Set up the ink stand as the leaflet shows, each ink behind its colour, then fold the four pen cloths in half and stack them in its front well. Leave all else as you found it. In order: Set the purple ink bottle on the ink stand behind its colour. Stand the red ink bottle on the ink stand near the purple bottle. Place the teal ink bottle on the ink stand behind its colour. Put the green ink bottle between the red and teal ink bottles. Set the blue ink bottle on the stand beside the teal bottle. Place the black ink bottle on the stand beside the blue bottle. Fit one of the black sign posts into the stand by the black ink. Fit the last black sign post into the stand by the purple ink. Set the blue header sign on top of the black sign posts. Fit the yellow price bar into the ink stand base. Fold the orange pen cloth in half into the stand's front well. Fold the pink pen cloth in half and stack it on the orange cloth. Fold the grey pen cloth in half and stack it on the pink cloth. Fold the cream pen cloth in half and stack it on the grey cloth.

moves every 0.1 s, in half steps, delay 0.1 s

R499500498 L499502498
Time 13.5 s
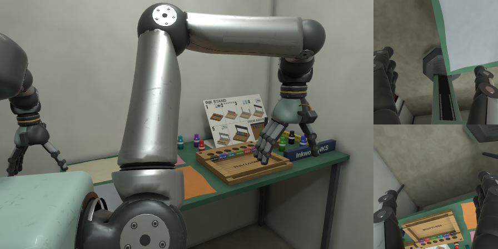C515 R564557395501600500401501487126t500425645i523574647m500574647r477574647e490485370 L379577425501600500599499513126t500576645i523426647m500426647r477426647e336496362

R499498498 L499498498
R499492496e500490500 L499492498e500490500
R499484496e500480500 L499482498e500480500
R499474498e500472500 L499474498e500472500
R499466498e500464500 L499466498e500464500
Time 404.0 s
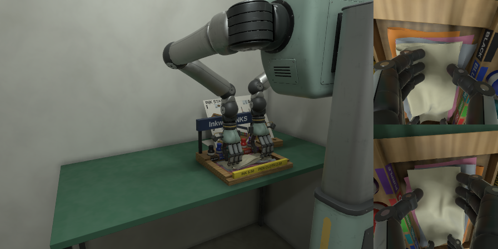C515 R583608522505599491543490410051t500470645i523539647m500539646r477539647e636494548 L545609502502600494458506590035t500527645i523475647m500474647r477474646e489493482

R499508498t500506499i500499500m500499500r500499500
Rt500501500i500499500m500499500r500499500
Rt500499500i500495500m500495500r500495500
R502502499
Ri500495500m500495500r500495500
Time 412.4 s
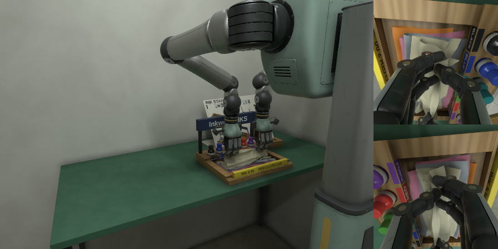C515 R584600521499600502542502409000t500500641i523504644m500514647r477505644e639489549 L545600502499600503458497591000t500507645i523505644m500491648r477501644e487488481

R505480490m500488496r500498499 L505482490
R505480490 L505480490
R504482488502500499500i500499500 L506480487502500499500
R506482487t500507496 L505482485
R506482487 L505482485
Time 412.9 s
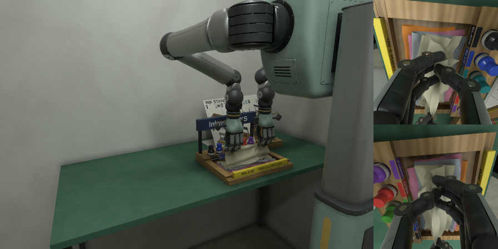C515 R585594518499600503542504409000t500500642i523504644m500515648r477504644e640486550 L546594499498600503458496590000t500507645i523505644m500491648r477501644e487485481

R506482487 L506482487501498502500
R508482487501500502500 L506482487
R508482487 L506484487
R504486488e496484499 L506486487
R503488490502500499500 L505488490502502499500e504484501
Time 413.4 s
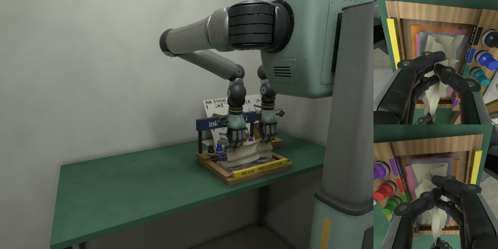C515 R587589515498600504542505409000t500501641i523503644m500515648r477504644e640483550 L548589496497600504457495590000t500507645i523505644m500491648r477501644e487482482

R503492490 L502492493
R502494493 L502494495
L502498495
hold
hold
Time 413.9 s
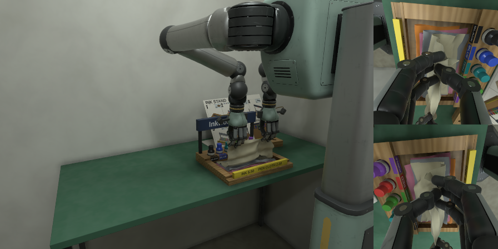C515 R587586514498600505542505409000t500501641i523503644m500515648r477504644e639481550 L549586495498600505458495590000t500507645i523505644m500491648r477501644e487479482

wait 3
R502498495 L502498495
R504496492 L504496492
R506492487 L505492490
R507490485 L505490485501498502500
R508486482 L508486482
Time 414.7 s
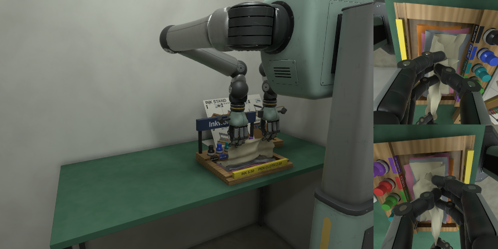C515 R588585512498600505542505410000t500501641i523503644m500515648r477504644e639481550 L549585493498600505458495590000t500507645i523505644m500491648r477501644e487479482

R510486481 L508486480
R510488481 L507488483
R507490485 L505490485
R505492490 L504492488
R504496492 L504496492
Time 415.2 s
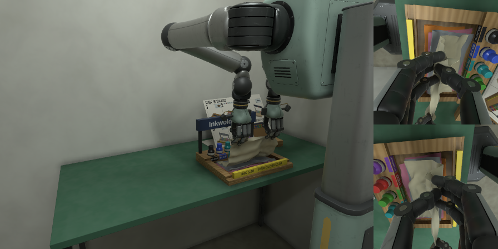C515 R590582508498600505542505410000t500501641i523503644m500515648r477504644e638479550 L551582489497600505457494590000t500507645i523505644m500491648r477501644e489476483

R502498495 L502498495
L501500497
hold
hold
hold
R501504496 L502504495
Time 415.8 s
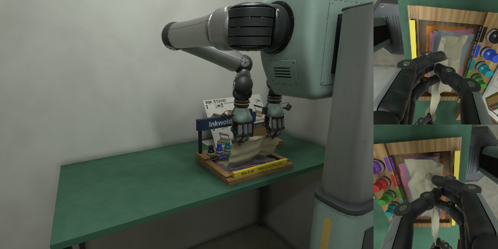C515 R590581507498600505542505410000t500501641i523503644m500515648r477504644e638478550 L551581488497600505457494590000t500507645i523505644m500491648r477501644e489476483

R504508492 L504506492499500498500
R504510488498498501500 L504510488
R505512485 L505514485
R509514484 L508516482499500498500
R510516481 L508516480497502499500
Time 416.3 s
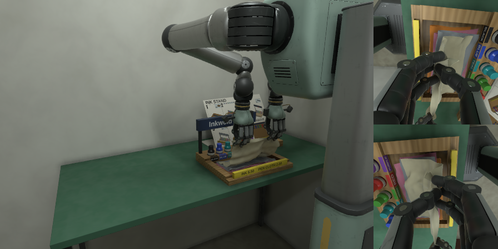C515 R591583505498600504543504410000t500501641i523503644m500515648r477504644e638480550 L553583486498600504457495590000t500507645i523505644m500491648r477501644e489478483

R508518482497500499500 L506518481497502499500
R507520483 L507520483497500499500
R505522485497500499500 L507522485497500499500
R506524487497500499500 L508522487497500499500
R505520490497500499500 L506520487497500499500
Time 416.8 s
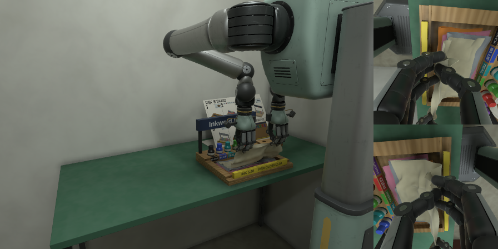C515 R593588501499600502543502410000t500501641i523503644m500515648r477504644e636485549 L555588482499600502458498591000t500507645i523505644m500491648r477501644e490483484

R505516490497500499500 L505516490497500499500
R504512492 L504512492
R502508495 L502508493499500498500
L501506496
hold
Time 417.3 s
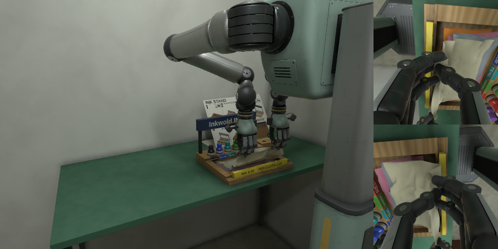C515 R594591499500600500543501410000t500501641i523503644m500515648r477504644e636488549 L555591480501600500458500591000t500507645i523505644m500491648r477501644e490486484

R499502498
hold
hold
R501504497 L501504497
R501508497 L502508495
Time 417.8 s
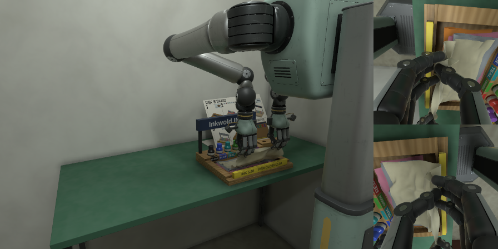C515 R594591499500600500543501410000t500501641i523503644m500515648r477504644e636488549 L555591480501600500458500591000t500507645i523505644m500491648r477501644e490487483

R502510499 L502512495501500502500
R501508502503502501500 L502514495
R498506507505502502500 L500512500503498503500
R496504508505500502500 L496508506508498504500
R496504508508500504500e489492498 L493506511508500504500
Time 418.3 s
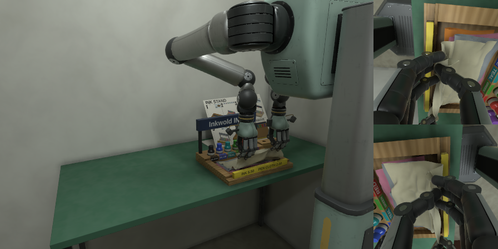C515 R594593500498600503542503409000t500501641i523503644m500515648r477504644e636490549 L556594480499600502457498590000t500507645i523505644m500491648r477501644e492489484

R494504508508500504500 L494504513508502504500
R495504510508500504500 L494504513508500504500
R495504510508500504500 L492504513508500504500
R495504510507500502500 L493504515508500504500
R495504510507500502500 L493504515508500504500
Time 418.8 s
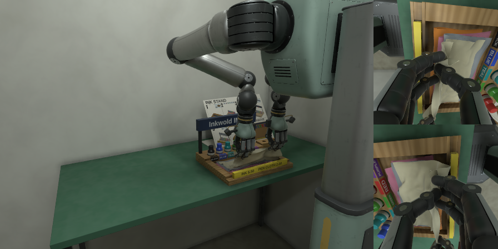C515 R592594503495599509542510410000t500501641i523503644m500515648r477504644e634489549 L553595484496600509457490590000t500507645i523505644m500491648r477501644e493489485

R494506513506500504500 L491506516508500504500
R493508515506500504500 L492506518508500504500
R493508517508500504500 L492506520508500504500
R491508516508500504500 L492508518505500502500e503494501
R491508516507500502500 L490508519507500502500
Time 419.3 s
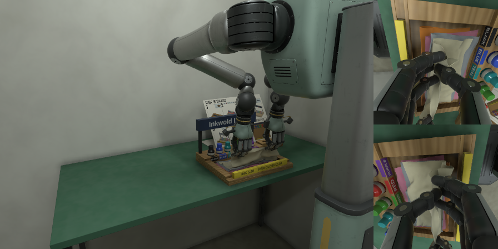C515 R590595508492598516542517411000t500501641i523503644m500515648r477504644e634490549 L551596489492599515458483589000t500507645i523505644m500491648r477501644e493489485

R493508515505500502500 L490506519508500504500
R493510515506500504500 L491508516506500504500
R493510515508500504500 L493510517508500504500
R493510515508500504500 L493512517508500504500
R494512513508500504500 L493514515507500502500
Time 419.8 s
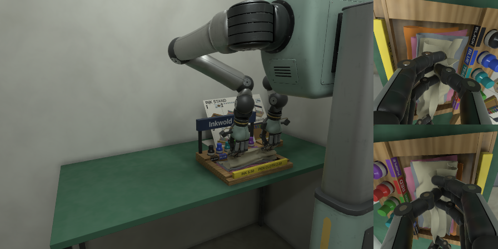C515 R588597513490597521541524412000t500501641i523503644m500515648r477504644e634491548 L548598495489597522459476588000t500507645i523505644m500491648r477501644e494489486

R495512510 L494512513507500502500
R494510508505500502500 L493510511505500502500
R496506508 L496508508503500503500
R499504503503500501500 L499506503503500501500
hold
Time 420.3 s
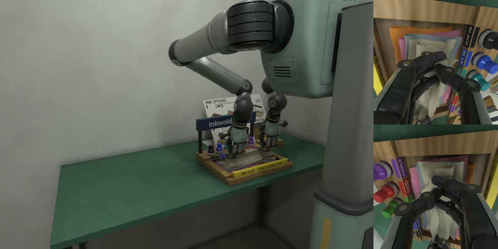C515 R586599516488596526541528413000t500501641i523503644m500515648r477504644e634493548 L547601498487596526459471587000t500507645i523505644m500491648r477501644e494491486

R499502498 L499502498
hold
hold
hold
R503498497 L501498496
R504494494497500499500 L502492493497500499500
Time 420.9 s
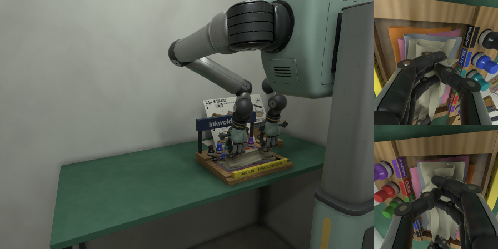C515 R586600516488596526541529413000t500501641i523503644m500515648r477504644e633493548 L547601498487596526459471586000t500507645i523505644m500491648r477501644e494491486

R503490490495500498500 L505486490495500498500
R504486488492500496500 L504484488495500498500
R508482487492500496500 L506480487492500496500
R509478484492500496500 L507478485490500495500
R507478485492500494500 L507476483490500497500
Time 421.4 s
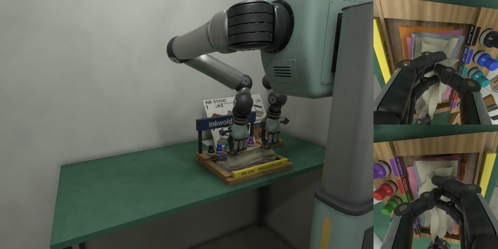C515 R588596513490597520541523412000t500501641i523503644m500515648r477504644e635490549 L548596496490597521458477588000t500507645i523505644m500491648r477501644e493488485

R507480485492500494500 L508476482492500496500
R510486481490500495500 L510482480492500494500
R511490477490500497500 L511488477490500495500
R512496474492500496500 L512492474490500497500
R512500474492500496500 L511498473492500496500
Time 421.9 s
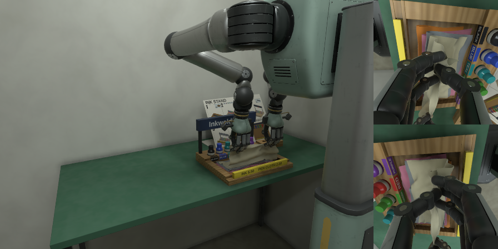C515 R590591508494599512542513410000t500501641i523503644m500515648r477504644e636487549 L551591490494599512458486590000t500507645i523505644m500491648r477501644e491484484

R511500473492500496500 L513500472492500496500
R513500472492500496500e496496499 L513500472492500496500e503498501
R513502472492500496500 L513502472492500496500e503496503
R512506474492500496500 L513504472492500496500e498504501
R512510474494500496500 L511510473493500498500e503512501
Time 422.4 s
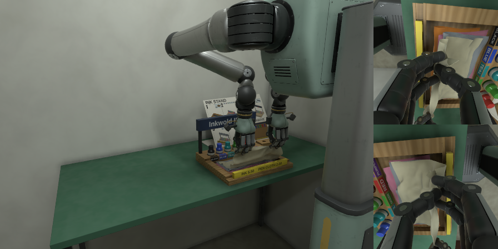C515 R593591501497600505542505410000t500501641i523503644m500515648r477504644e635487549 L554590483498600505457494590000t500507645i523505644m500491648r477501644e492484485

R511514477497500497500 L510516475495500498500e504514501
R511518477497500499500 L511520477
R509520478 L511522477
R510520480497498499500 L511522477497500499500
R510520480 L510522480
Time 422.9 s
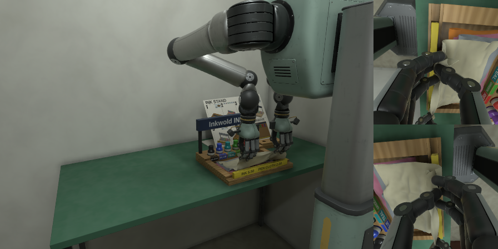C515 R596595495499600501543502410000t500501641i523503644m500515648r477504644e634491548 L557595476499600502458498591000t500507645i523505644m500491649r477501644e493489485

R508522482498500501500 L508524480
R508524482 L508524480499498498500
R506522487 L507522485
R505518490499500498500 L505520490500500500500
R504514492 L504514492
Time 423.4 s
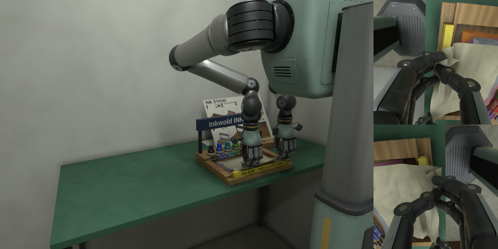C515 R598601491500600500543500410000t500501641i523503644m500515648r477504644e634497547 L559601472500600500457500590000t500507645i523505644m500491649r477501644e495495485

R502510495500500500500 L502510493
R501506497 L501506497
hold
hold
hold
R500498500 L498500501
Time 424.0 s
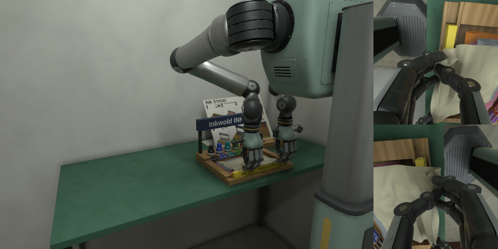C515 R598602490500600500543500410000t500501641i523503644m500515648r477504644e633499547 L560602471500600500457500590000t500507645i523505644m500491649r477501644e495497485

R497496503 L497496503
R496494508 L496492508
R495492510 L495490510
R494490513 L494488513
R492490518 L491488516
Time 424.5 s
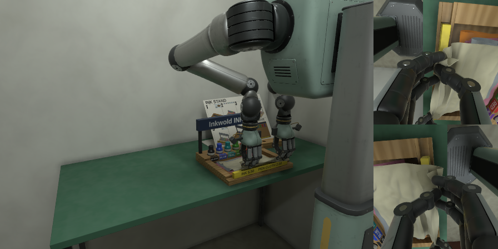C515 R597600492500600500543500410000t500501641i523503644m500515648r477504644e634497547 L558600474500600500457500590000t500507645i523505644m500491649r477501644e494495485

R490492519 L490490519
R492494518 L490492520
R492496520 L490494520
R490496520 L490496520
R490498519 L490498520501500502500
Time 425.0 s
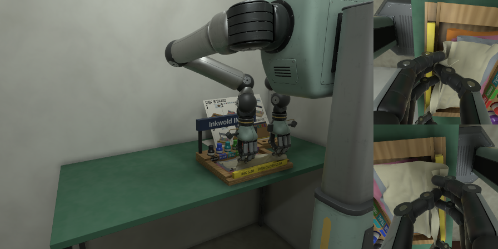C515 R595598498500600500543500410000t500501641i523503644m500515648r477504644e636494548 L556597479500600500457500590000t500507645i523505644m500491649r477501644e491491484

R490500520503502501500 L488500521
R490504520505500502500 L490502520503500501500
R490504519505500502500e496490501 L490504520505500502500
R492504518505500502500 L490506520505500502500
R490506519505500502500 L490506520505500502500
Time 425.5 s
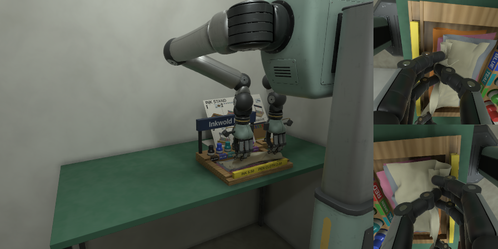C515 R592598504499600503542503409000t500501641i523503644m500515648r477504644e637492549 L553598486498600502457497590000t500507645i523505644m500491649r477501644e490490483

R492508518505500502500 L490506520505500502500
R493508515508500504500 L490508519507500502500e500492500
R495510515508500504500 L492512518508500504500
R494510513508500504500 L491512516508502506500
R494508513507500502500 L494510513508500504500
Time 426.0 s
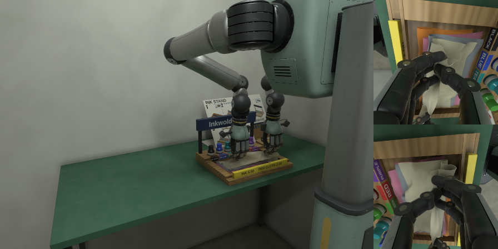C515 R589600509496600509542510410000t500501641i523503644m500515648r477504644e637492549 L550600492496600508457491590000t500507645i523505644m500491649r477501644e490489483

R494508508505500502500 L495508510507500502500
R498506505503500503500 L496508508
R499504503 L498506505503500501500
R499502503503500501500
R500502500 L499502498
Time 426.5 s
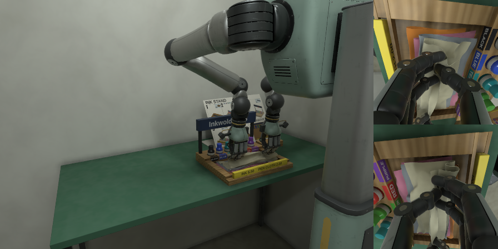C515 R588601512494599512542514410000t500501641i523503644m500515648r477504644e637493548 L549601495494599512458486590000t500507645i523505644m500491649r477501644e491490483

hold
hold
hold
R498502501 L499502503
R498502505 L496502508503500501500
R495502510503500501500 L492502513
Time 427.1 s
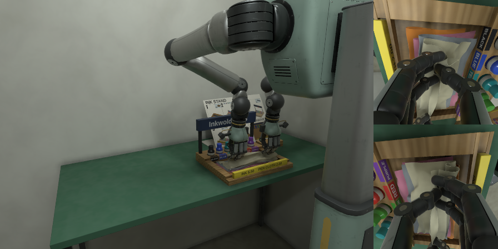C515 R588601512494599513542514410000t500501641i523503644m500515648r477504644e637493548 L548601495494599512458486590000t500507645i523505644m500491649r477501644e491490483

R492500513505500502500 L490502519504500501500
R491500516505500502500 L489504523505500502500
R490500519504500501500 L488504526505500502500
R490502520505500502500 L489504527505500502500
R490502520505500502500 L486502526505498502500
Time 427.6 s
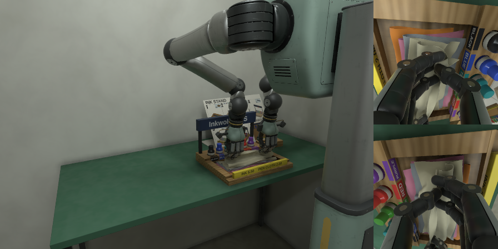C515 R586601516493598516542518411000t500501641i523503644m500515648r477504644e637492549 L545602501492598516458482589000t500507645i523505644m500491649r477501644e490490483

R492502518505500502500 L489502523505500502500
R492500513 L492502518505500502500
R494500508503500501500 L494502513
R498502505 L496502508503500501500
hold
